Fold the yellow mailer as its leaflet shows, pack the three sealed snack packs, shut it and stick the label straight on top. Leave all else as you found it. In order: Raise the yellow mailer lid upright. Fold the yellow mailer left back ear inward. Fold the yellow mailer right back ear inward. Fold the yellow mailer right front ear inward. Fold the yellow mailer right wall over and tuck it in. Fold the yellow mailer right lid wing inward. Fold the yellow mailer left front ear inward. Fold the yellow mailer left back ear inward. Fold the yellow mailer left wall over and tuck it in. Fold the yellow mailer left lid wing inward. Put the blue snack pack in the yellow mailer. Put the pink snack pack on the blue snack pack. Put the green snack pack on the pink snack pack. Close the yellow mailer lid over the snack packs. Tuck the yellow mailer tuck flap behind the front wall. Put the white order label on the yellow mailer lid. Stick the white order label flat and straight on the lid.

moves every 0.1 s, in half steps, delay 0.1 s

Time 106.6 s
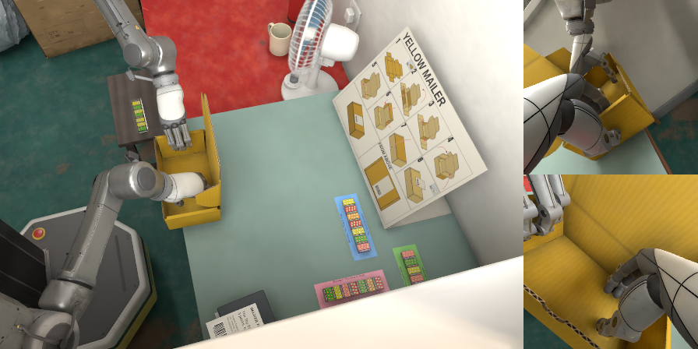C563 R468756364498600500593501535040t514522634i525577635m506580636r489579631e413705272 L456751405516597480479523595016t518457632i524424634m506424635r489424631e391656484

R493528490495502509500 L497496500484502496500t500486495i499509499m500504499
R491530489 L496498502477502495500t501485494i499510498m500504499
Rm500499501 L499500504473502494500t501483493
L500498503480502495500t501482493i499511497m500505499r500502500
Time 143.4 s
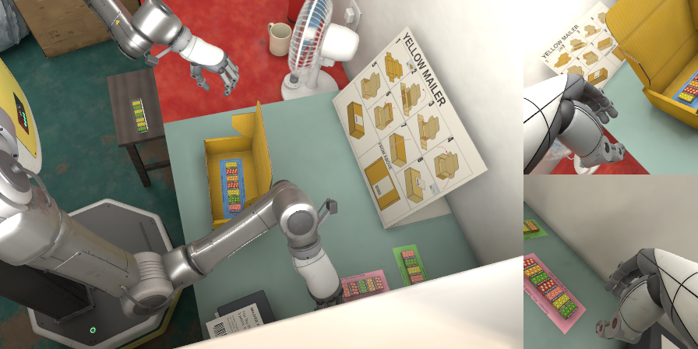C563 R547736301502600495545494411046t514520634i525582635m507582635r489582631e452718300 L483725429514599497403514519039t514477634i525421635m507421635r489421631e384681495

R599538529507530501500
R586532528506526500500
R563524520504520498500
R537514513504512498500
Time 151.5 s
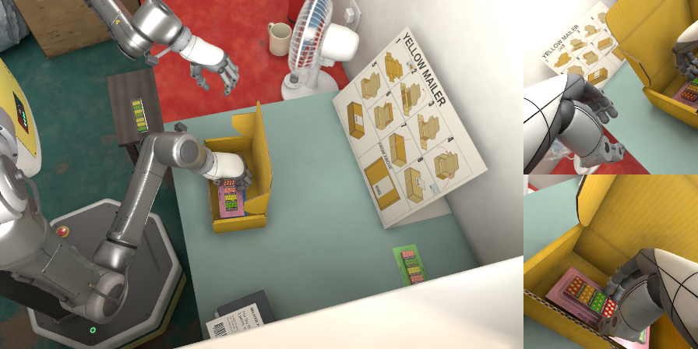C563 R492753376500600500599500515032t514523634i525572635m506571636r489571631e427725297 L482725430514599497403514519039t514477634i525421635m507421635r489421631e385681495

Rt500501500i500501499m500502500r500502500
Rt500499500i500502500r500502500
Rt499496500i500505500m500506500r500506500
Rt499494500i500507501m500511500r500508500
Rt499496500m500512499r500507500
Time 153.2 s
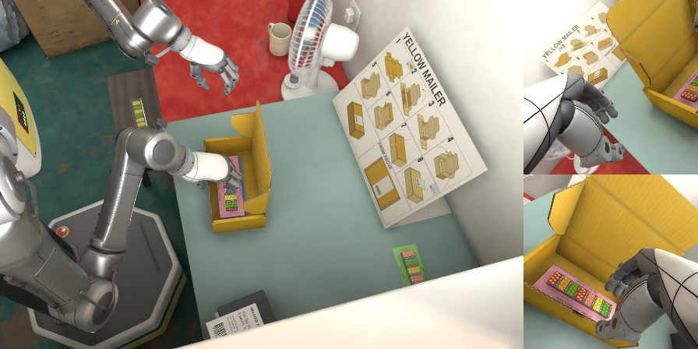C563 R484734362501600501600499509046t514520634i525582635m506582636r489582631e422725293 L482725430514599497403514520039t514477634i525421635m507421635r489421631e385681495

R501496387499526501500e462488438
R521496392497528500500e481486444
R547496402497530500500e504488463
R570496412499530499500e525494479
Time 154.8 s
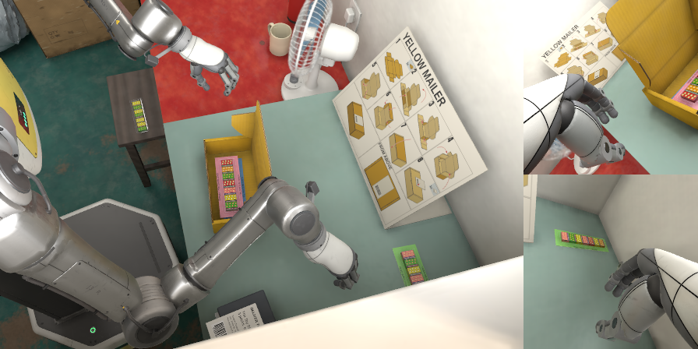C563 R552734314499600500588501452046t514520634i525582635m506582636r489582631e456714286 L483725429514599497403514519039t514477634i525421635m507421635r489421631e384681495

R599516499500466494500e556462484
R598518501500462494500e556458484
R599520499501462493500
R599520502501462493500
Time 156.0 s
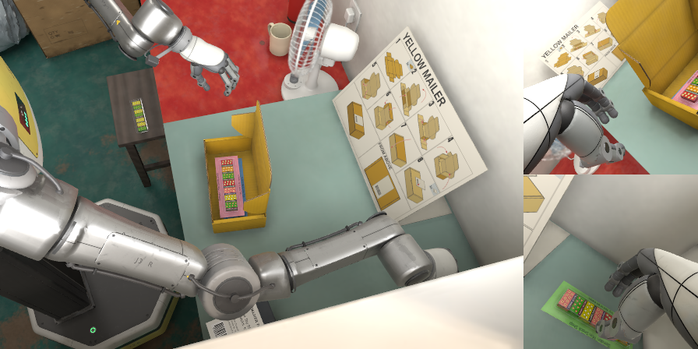C563 R607745316506600501598494519046t514520634i525582635m506582636r489582631e493685294 L483725429514599497403514520039t514477634i525421635m507421635r489421631e384681495

R497496500
hold
R497510500
R496534499
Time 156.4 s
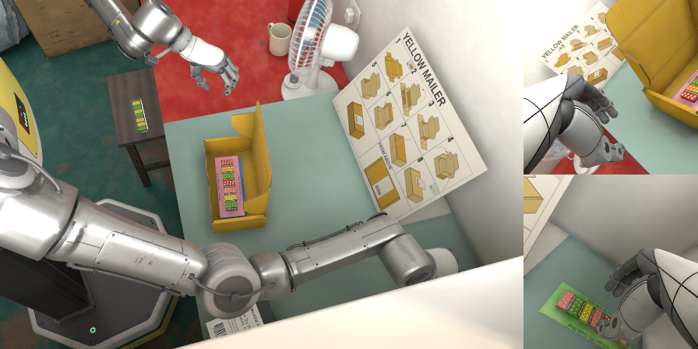C563 R607745316507600501598493519046t514520634i525582635m506582636r489582631e493684294 L483725429514599497403514520039t514477634i525421635m507421635r489421631e384681495

R496544499
R497538500
R497526500
R494520500
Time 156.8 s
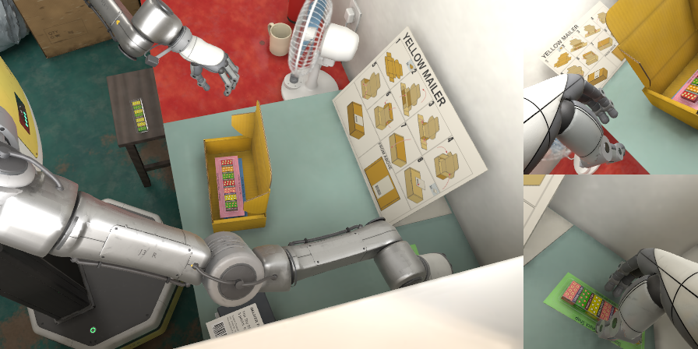C563 R607755315506600501598493519046t514520634i525582635m506582636r489582631e494684299 L483725429514599497403514519039t514477634i525421635m507421635r489421631e384681495

R494510500
hold
R494502500
hold
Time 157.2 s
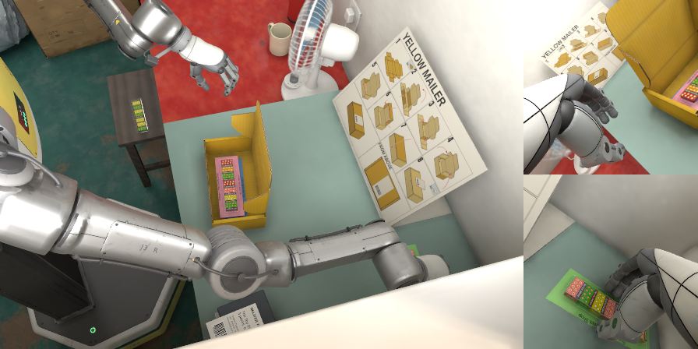C563 R607756315507600501598493519046t513520634i525582635m506582636r489582631e495683302 L482725429514599497403514520039t514477634i525421635m507421635r489421631e384681495

hold
Rt500503500i500497500m500496499r500497500
Rt501504500i500496500m500494499r500496500
Ri500496500m500495500r500496500
Rt501505500i500496500m500496500r500496500
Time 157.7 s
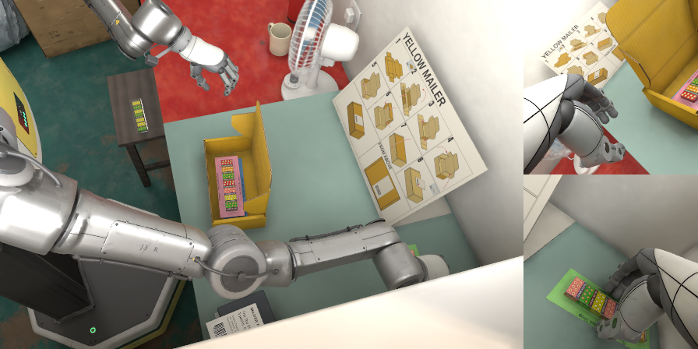C563 R607756315506600501598494519042t514520634i525579635m506578635r489579631e496683302 L482725429514599497403514520039t514477634i525421635m507421635r489421631e384681495

Ri500496500m500496500r500496500
Rt501505500i500496500m500495500r500496500
Rt501506500i500496500m500495500r500496500
Rt500501500i500496500m500501500r500496500
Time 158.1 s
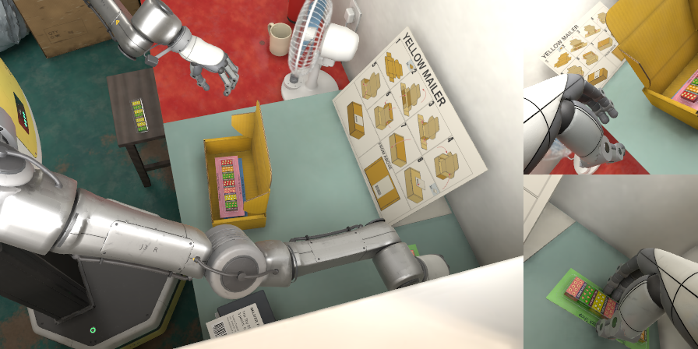C563 R607756315506600501598494519037t514520634i525574635m506573636r489574631e496683302 L482725429514599497403514520039t514477634i525421635m507421635r489421631e384681495

Rt501505499i500499500m500499499r500495500
Rt501510498i500498499m500498499
R494498500t501511498r499500500
R494490500t501511499
R489468503t501509499i500497500r500499500
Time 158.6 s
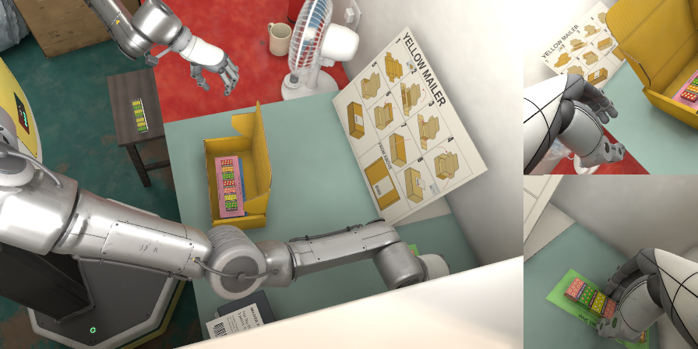C563 R607756316506600501598494519033t514524634i525573635m506573635r488572631e495683302 L483725429514599497403514519039t514477634i525421635m507421635r489421631e384681495

R481432509t500507499i500495499m500496499
R478428509t500508499i499494499m500495499
R486458503t500510498i499493498m500494498r500498499
Rt501512498
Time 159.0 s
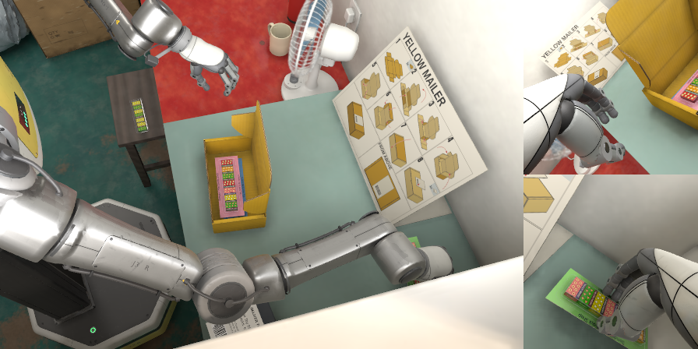C563 R604745317507600501598493518031t514525634i525572635m507572635r489571631e491688293 L482725429514599497403514520039t514477634i525421635m507421635r489421631e384681495

Rt501514497i500493498
Rt501515497m500495499
Rt501515497i499493499
R494494500t501515497
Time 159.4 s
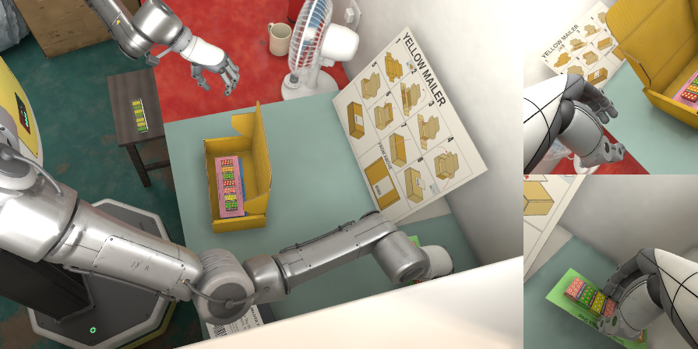C563 R604745317507600501598493519031t514525634i525572635m507572635r489570631e491687292 L483726429514599497403514520039t514477634i525421635m507421635r489421631e384681495

Rt501514497m499494498
R496496502t501514497i499492498
Rt500514497
Rt500514497
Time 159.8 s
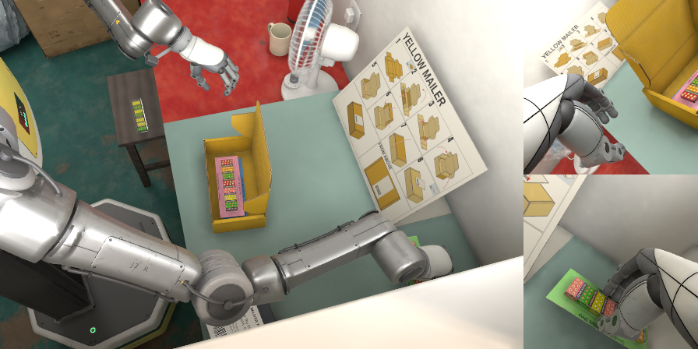C563 R604745317507600501598493519030t514526634i524572635m506572636r489570630e490688292 L483725429514599497403514520039t514477634i525421635m507421635r489421631e384681495

R497496500t500514497
R489494500500502500500t500514497
R452484505500514500500t500514497
R410474506500524500500t500514497
R388470506500530500500t500514497e423562456
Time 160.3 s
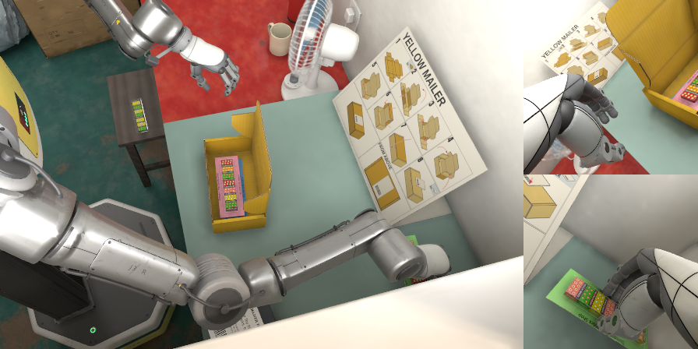C563 R600744317507600501599493514030t514526634i524572635m506572636r489570630e487691289 L483726429514599497403514520039t514477634i525421635m507421635r489421631e384681495

R387468507500532500500t500514497
R390468507499532501500t500514497
R390470507500530503500t500514497
R387474507500528503500t500514497
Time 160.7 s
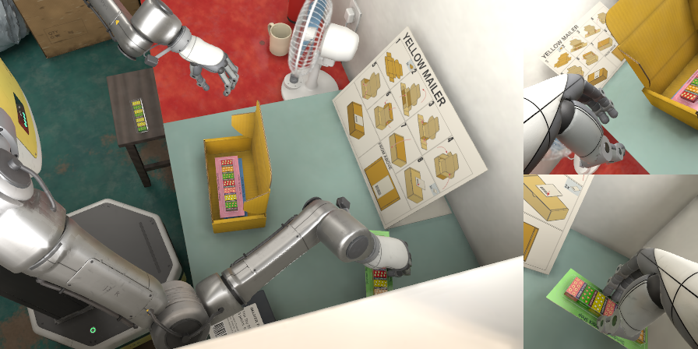C563 R574736318508600499599492489030t514526634i524572635m506572636r489570630e466706281 L482725429514599497403514519039t514477634i525421635m507421635r489421631e384681495

R384478504499522501500t500514497
R384486502499512499500t500514497
R384494502497504497500t499514497e420530478
R384498502497500497500t499514497e417524475
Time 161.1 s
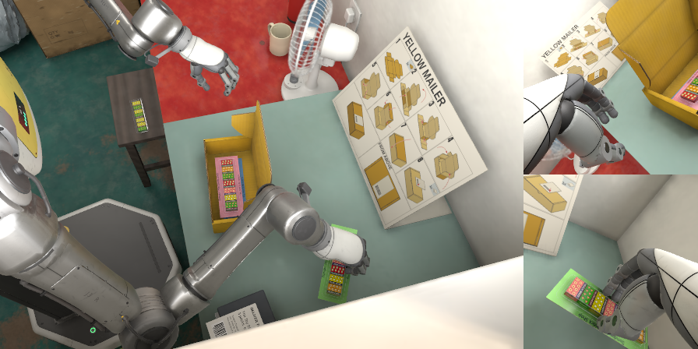C563 R550732319509600498597491476030t514526634i524572635m506572636r489570630e449714278 L483725429514599497403514520039t514477634i525421635m507421635r489421631e384681495

R383500500498498496500t499514497e411522475
R383500500498498496500t499514497e407518477
R383500500498498496500t499514497e407512479
R383500500498498496500t499514497e403508481
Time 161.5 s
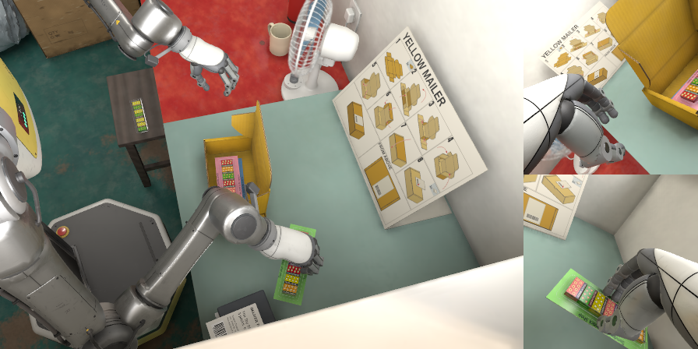C563 R529732319513599497596486477030t514526634i524572635m506572636r489570630e434718274 L483725429514599497403514520039t514477634i525421635m507421635r489421631e385681495

R383500500498498496500t499514497e399504483
R383500500498498496500t499514497e397496484
R384500502498498496500t499514497e395490484
R387500510498498496500t499514497e396486491
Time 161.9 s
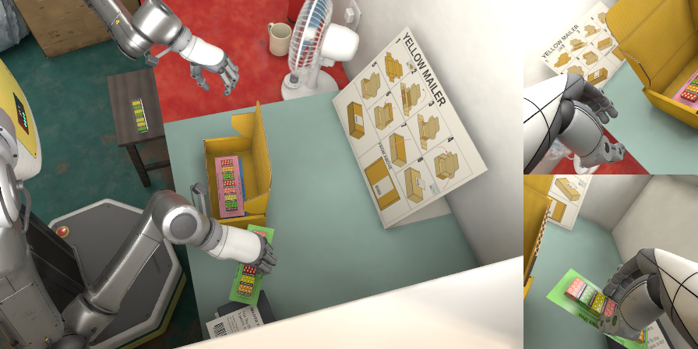C563 R504732318518598496596482478030t514526634i524572635m506572636r489570630e411718269 L482725429514599497403514520039t514477634i525421635m507421635r489421631e385681495

R395500525498494496500t499514497e408484496
R427502555499482499500t499514497e452492505
R464506583500470500500t498514497e505508515
R490506605500466503500t498514497e541522532
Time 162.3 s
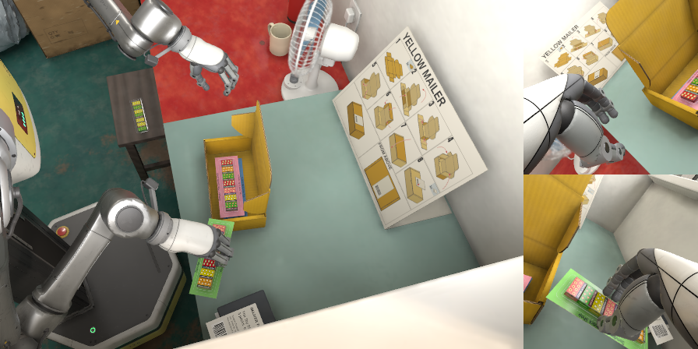C563 R484732324522598496596478484030t514526634i524572635m506572636r489570630e393716268 L482725429514599497403514519039t514477634i525421635m507421635r489421631e385681495

R501504613502470504500t498514497e557530553
R506500614502478507500t498514497e561534576
R507500613500484508500t498514497e560534591
R509498614500486508500t498514497e578526586
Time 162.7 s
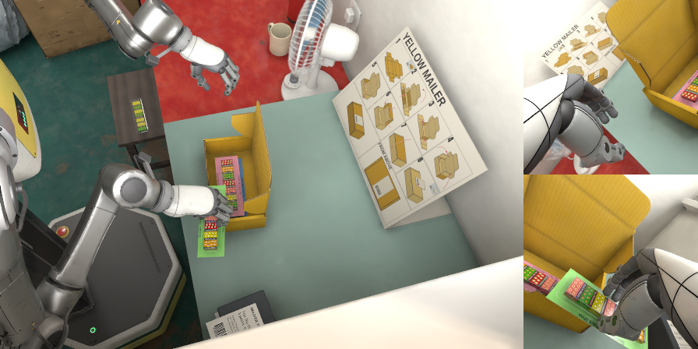C563 R483733347520598500598480504030t514526634i524572635m506572636r489570630e403721279 L483726429514599497403514519039t514477634i525421635m507421635r489421631e385681495

R513500610500488508500t498514497e596516573
R526518592501490514500t498514497e608506554
R539540569499492521500t498513497e589500545
R538554538499496521500t498513497e552498529
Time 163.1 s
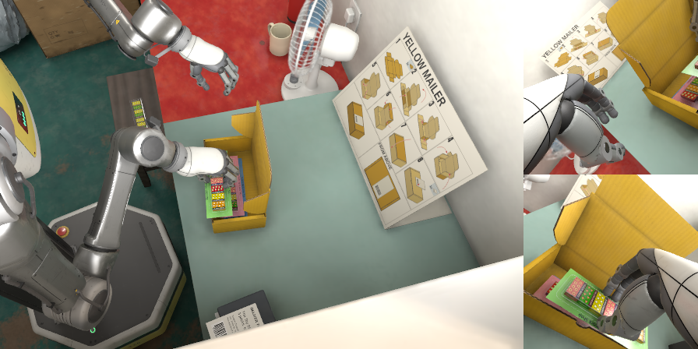C563 R486735371512599501599488512030t514526634i524572635m506572636r489570630e422725295 L482726430514599497403514519039t514477634i525421635m507421635r489421631e385681495

R527558515501498517500t498514497
R514550499t498514497
R504534496t497514497
R498518496500500500500t497513497m501494498
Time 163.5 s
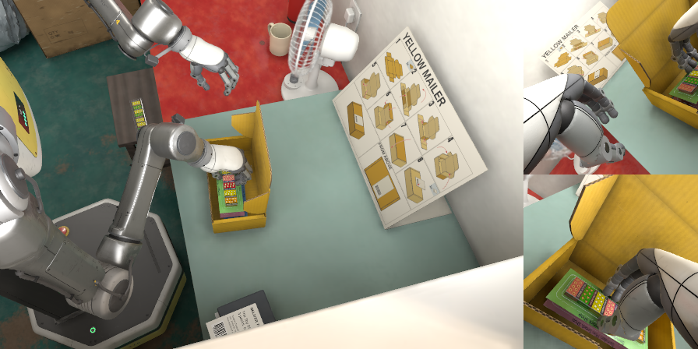C563 R492746376500600500599500514030t514525634i524572635m506572636r489570630e429725299 L482725430514599497403514519039t514477634i525421635m507421635r489421631e385681495

Rt497513497
Rt497514497
Rt497514497
Rt497514497
Rt497514497m499494498
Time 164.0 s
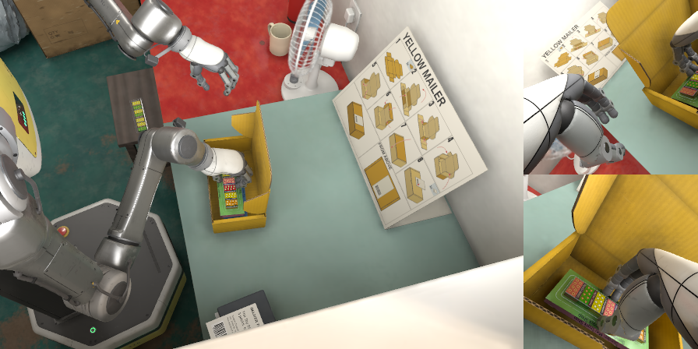C563 R492749376500600500599500514030t514525634i524572635m507572636r489570630e428725298 L482725430514599497403514519039t514477634i525421635m507421635r489421631e385681495

Rt497514497
Rt497514497
R500500497t497514497
R501502496t497514497
Rt497514497i500492498
Rt497514497
Rt497514497r500501501
Rt497514497
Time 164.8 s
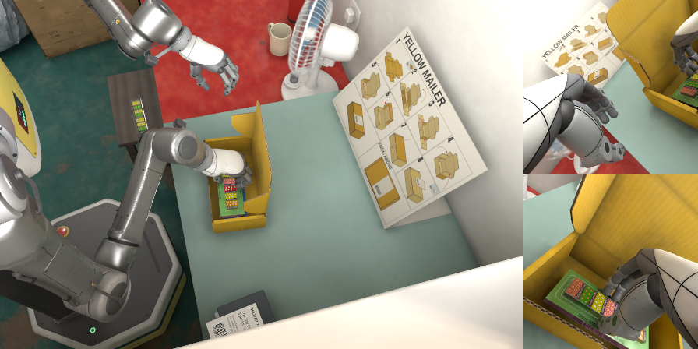C563 R492749376500600500599500514030t514525634i525572635m506572635r489570630e428725298 L482725430514599497403514519039t514477634i525421635m507421635r489421631e385681495

Rt498508498i499496499m500497499 L507490495496502502500t499503500i500497500m500497500r500497500
Rt500501500i500499500m500499500r500499499 L525470488489510503500
Rt500499500i500501500m500501500r500500499 L543452483479516505500
L556442478473520508500
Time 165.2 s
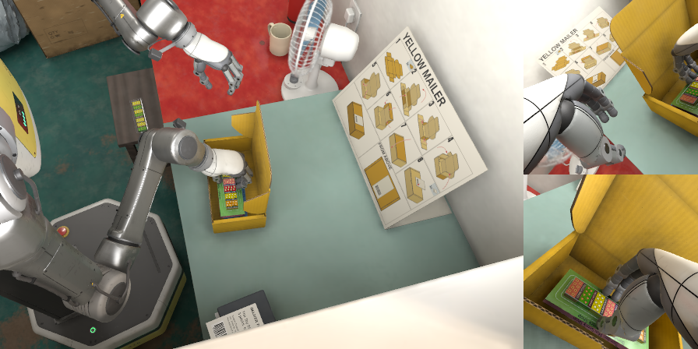C563 R492749376500600500599500514033t514523634i525572635m506572636r489570630e428725298 L487720427511599488404514525045t514480634i525418635m507418635r489418631e390675497

R499486499t500500499i500502500m500502500r500501500 L563446471471522508500
R496458499r500502500 L561462464469522507500
R484436488t499496500i500504500m500504500r500505500 L561486458469522507500
R462426467503504500500t499494500i500507500m500508500r500510501e491500495 L559514454468522508500
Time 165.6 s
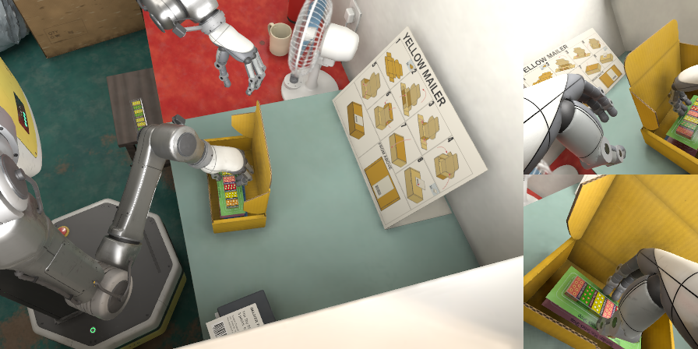C563 R492743376500600500599500514035t514523634i525574635m507574636r489572630e429725299 L499713421503595469408515536045t514480634i525418635m507418635r489418631e400665498

R452438440507512498500t499496500i500507500r500509501e468500470 L553532448469520507500
R457464411514520497500t500499500e437498442 L543538447475516504500
R465486394517528497500t500501500e415492421 L527532454483512503500
R472498386518532495500r500501500e406480413 L504518466493506502500
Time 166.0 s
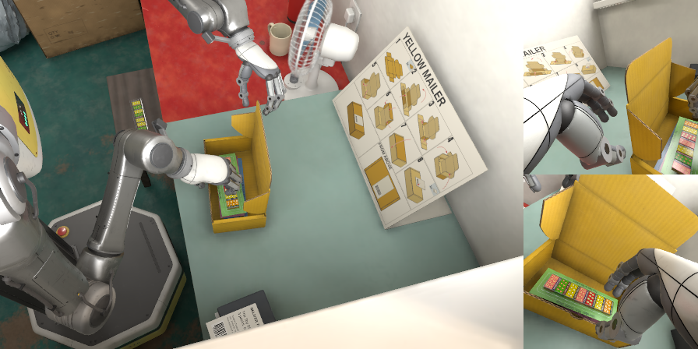C563 R484733362502600508600498503047t513519634i525581635m507582636r489581631e421725292 L509720410493586450413519545045t514480634i525418635m507418635r489418631e415662491

R492502394517530497500t500501500e422474419 L494506480
R525504408513522495500e461478436 L493502493
R557504430508514497500e507486457
R578504457e546494480
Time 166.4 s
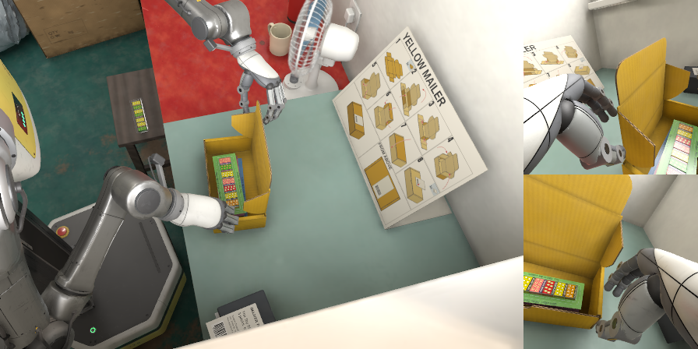C563 R488733339507598519598496483046t514520634i525582635m507582636r488582631e406720272 L509721406492586449413519546045t514480634i525418635m507418635r489418631e418664488

R569508485500500503500e556498495
R534518507500494506500e540500501
R505518515500492506500
R496508510
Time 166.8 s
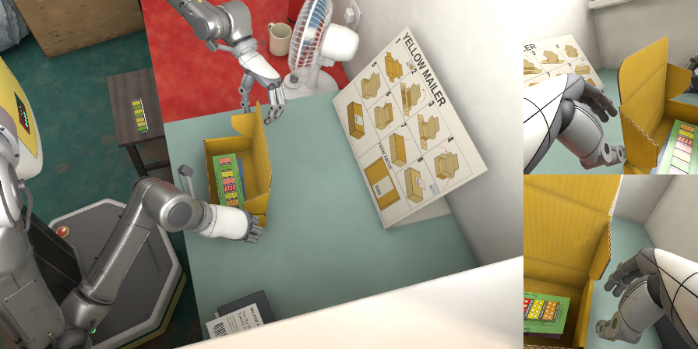C563 R497736339503598520599500485046t514520634i525582635m507582636r488582631e414719272 L510722406491585449413519546045t514480634i525418635m507418635r489418631e418664488

R496500504
hold
hold
hold
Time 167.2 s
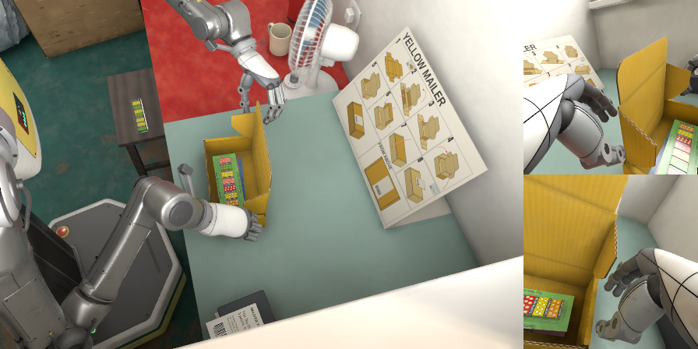C563 R497737340503598520599500487046t514520634i525582635m507582636r488582631e414719272 L509721406492586449413519546045t514480634i525418635m507418635r489418631e418664488

hold
R497498500 L496496502
hold
L496498502
hold
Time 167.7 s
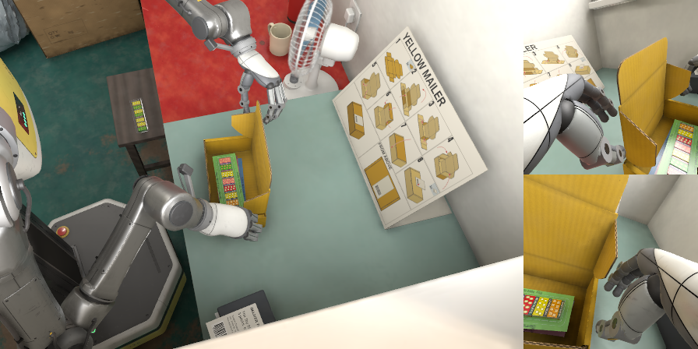C563 R497737340503598520599500487046t514520634i525582635m507582636r488582631e414719272 L509721407492586449413519546045t514480634i525418635m507418635r489418631e418664488

hold
R498504511502494504500 L493498490
R498510523502490507500 L487498482
R498510520502490507500 L486498479
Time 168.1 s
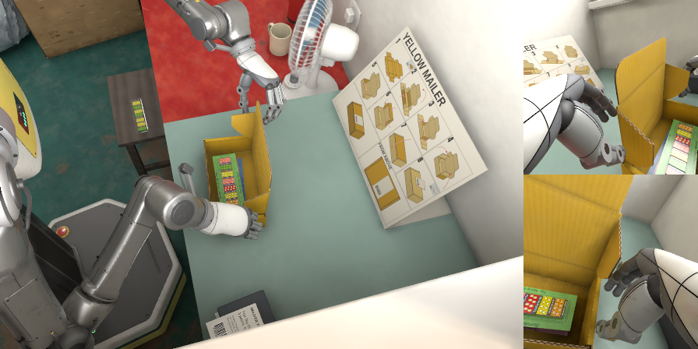C563 R496738342500598520599502489046t514520634i525582635m507582636r488582631e415720272 L508721406492586449413519546045t514480634i525418635m507418635r489418631e418664488

R498508514500494506500 L488498481
R497512509 L488498481e501500499
R497514503 L485498484499498499500
R496514499i500501500 L474500487501496493500
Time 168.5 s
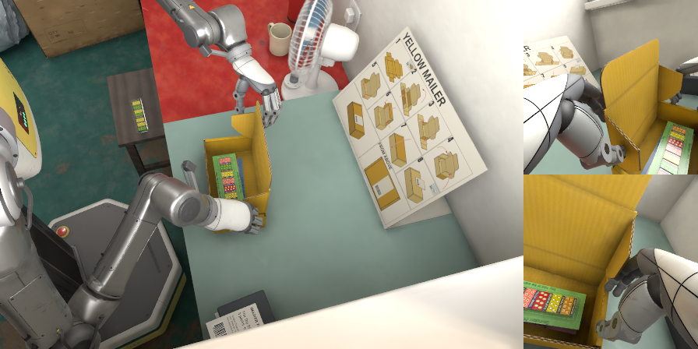C563 R496740344497598521600505493046t514520634i525581635m507582636r488582631e418720274 L506721402492586449413519546045t514480634i525418635m507418635r489418631e418665488

L457504487502494486500
L449510491502492483500
Ri499501501 L447518492501492482500
L454522493501494482500i499502500
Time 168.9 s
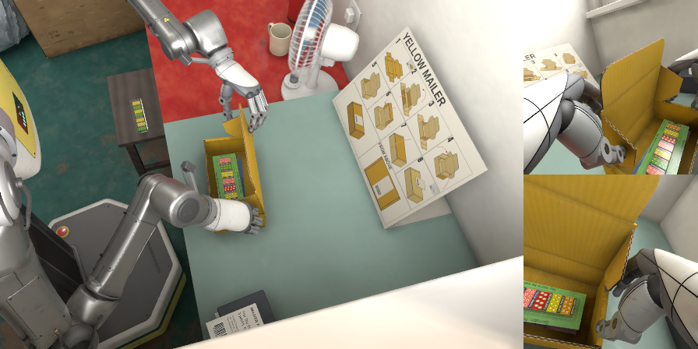C563 R496740344497598521600504493045t514520634i525581635m507582636r488582631e417720273 L498722400503587450413527542047t514480634i525416635m507418635r489418631e408674489

L460524493501494484500
L466526493502494486500i499505500
L470530494502494486500i500506500
Ri500502501 L472532495502494486500t500496500i500503500m500501500r500503500
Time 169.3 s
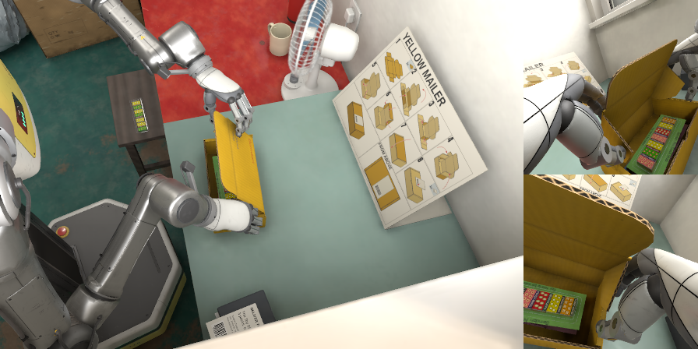C563 R496740344498598521600504493045t514520634i525581635m507582636r488582631e417720273 L491727399516586452415537538048t513481634i525415636m507418635r489418631e393689486

L473532497505494488500t501492499i500504499m500502499r500504500
L480524495516500501500t500492499
R497510497t500500501 L487516493525506515500t500495499
R500494492499502501500 L494510495530510520500t499499500i500503500m500502500
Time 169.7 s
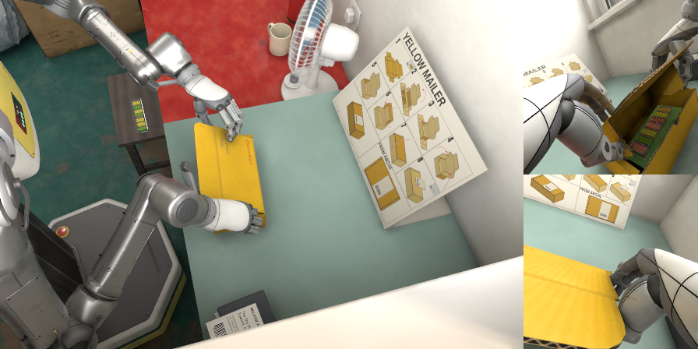C563 R496740344498598521600503493045t514520634i525582635m507582636r488582631e417720273 L486732398520589459416538540041t515474633i525416635m507418635r489421631e384698481

R495472487499506499500 L494510495532512521500t499501500i500501500
R479444499496508499500 L494508495532512524500t499502500i500499500m500501500
R454430520492506500500i500499500e523512543 L494506495531514523500t499503500
R429448541486506501500t500500499e508520565 L498508496531514523500t499505501i500501501m500499501r500496500
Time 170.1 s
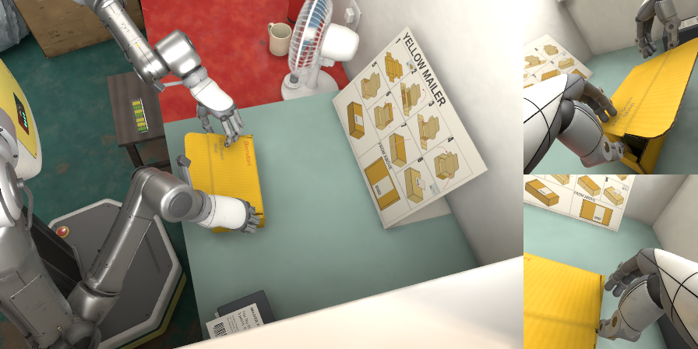C563 R492730344500598518599502489046t513520635i525583636m507582636r488582631e418721277 L485734398500598482416510554042t514477634i525417635m507420634r489422631e402686484

R410478556483508501500i500499499e467526597 L500512494528514523500t499504501
R400494560482510502500e447524604 L503510494525514520500
R401498563482510502500e457514591 L501508496519512515500t500501500i500501500
R413516567485506502500e466506569 L500506497512508511500
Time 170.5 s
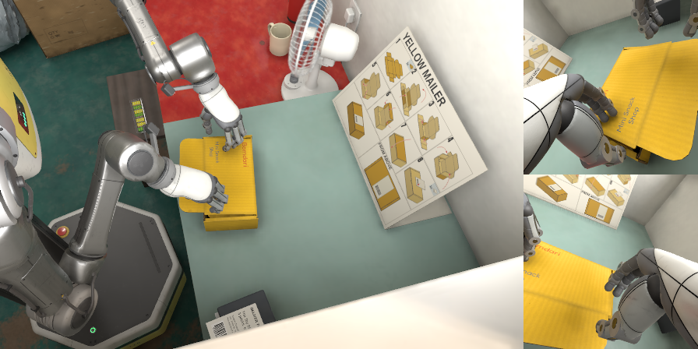C563 R475727354501600507598500482046t514520634i525582635m507582636r488582631e412725292 L485737398486599499421490561047t513481635i525418636m507418635r489418631e414678482

R430534569489504503500e468502555 L499504499506504505500
R454540561e475500539 L499502499503502503500
R475536545e484500523 L499502499
R488522522
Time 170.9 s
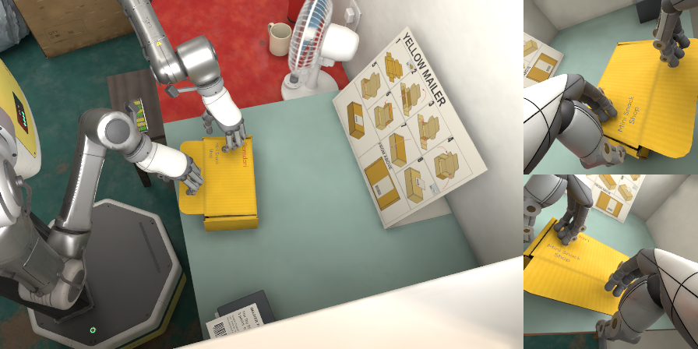C563 R462734367500600499598500480046t514520634i525582635m507582636r488582631e405726303 L485737398482598503424484563046t513481634i525419636m507418635r489418631e419675481

R495506506
hold
hold
R488510510500508500500t500501500i500499500m500498499r500499500 Lm499500501
R477520519500516500500t501504500i500496500m500494499r500495500
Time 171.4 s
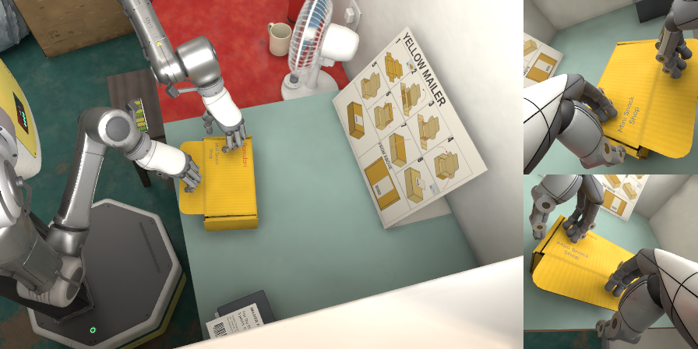C563 R461736369500600500598500480046t514520634i525582635m507582636r488582631e403726305 L485737398482598503424484563046t513481634i525419636m507418635r489418631e419675480

R479528516500512500500m500495500
R492532506t501504500i500496500m500496500r500495500
R501536499t501503500i500496500m500496500r500496500
R507538498t500503500m500497500e506502484 Lm501500500
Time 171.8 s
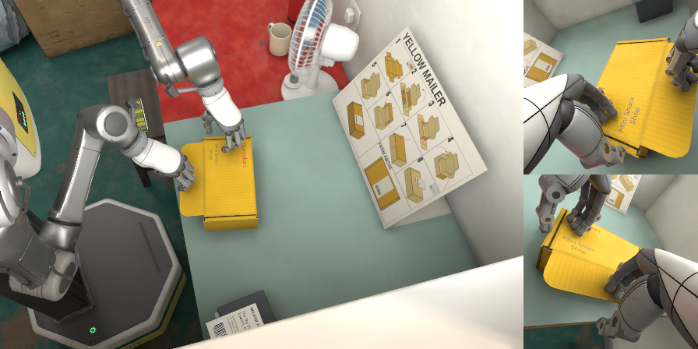C563 R458741372500600500596500472038t514524634i524578635m506577635r489577631e399725307 L484737398482598503424484563045t513481634i525419636m506419636r489418631e419675480

R513540498t500503500i500497500
R517536499t500503500i500502501 Lm501497500
R513522498t500508499i500500501m500498500
R503508497t501513497i500497499m500497499 L500498497499502499500
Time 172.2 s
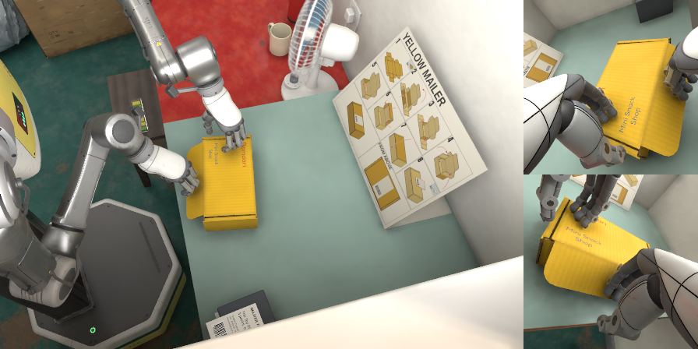C563 R461749373500600500596500472028t515528634i524572634m506572635r489574631e400726305 L484738398482598503424484563045t513481634i525419636m507419635r489418631e419675480

R481496496t500499500i501503501m500503501 L513488498497512489500
R462484494500498500500t499495501 L526478502492522479500
R457482490500484500500i501507502m500505502 L531474502489528476500m500501500
R458486486501468501500m500501501e501496446 L532478497489530479500
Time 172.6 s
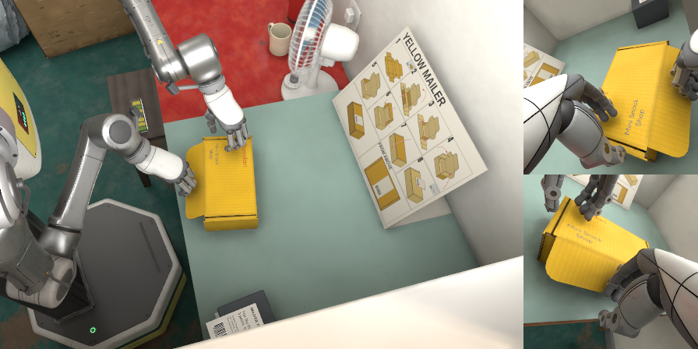C563 R457747372501600500596499473025t515531633i525571635m506573635r489574631e398725304 L488736398490600502429492570046t513481634i525419636m507418635r489418631e418674482

R464486483501462501500i501503501e512494434 L542488484491532489500e538458494
R471476481500464500500i500499500m500499499 L551496471490534499500e566444473
R484446488499476501500 L558502464490534507500e580446452
R495420493500490503500 L558504461490534510500
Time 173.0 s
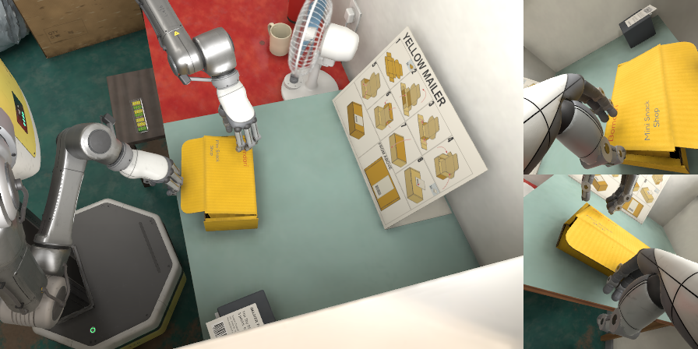C563 R450743369501600500600499497030t515528634i525576636m506574636r489574631e399724292 L497733395498600495447503585045t513481634i525419636m507419635r489418631e426666481

R501432499 L556504460490536510500
R500458500e493504534 L552506458492536509500
R499480499e488502522 L542522455493530507500
L531542455495524506500
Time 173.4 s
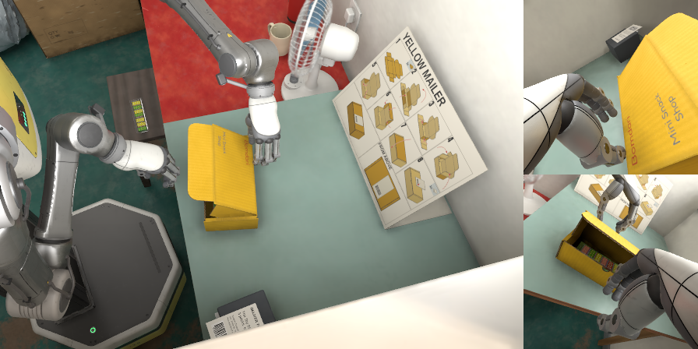C563 R450731369500600500600500502030t515528634i525574636m506573635r489574631e399725298 L510735387489599490471506595045t513481634i525419636m507419635r489418631e441662464

L513558463497514503500
L499560472
L488538486
L486514495
